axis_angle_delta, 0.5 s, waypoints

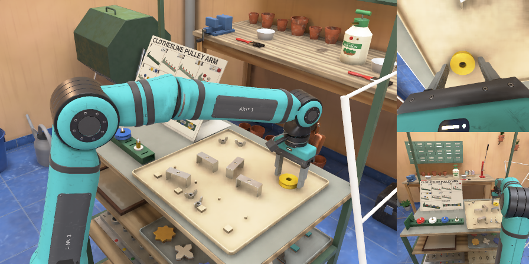R 726 -159 26, 0 0 -100, -7 100 0, 69. Camera -21 -685 667, 53 69 -49, 80 -61 2

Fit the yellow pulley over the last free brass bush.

position: 0.0 0.0 -0.8; rotation: 0.19 -0.98 0.01 0.1; gripper: 4.4
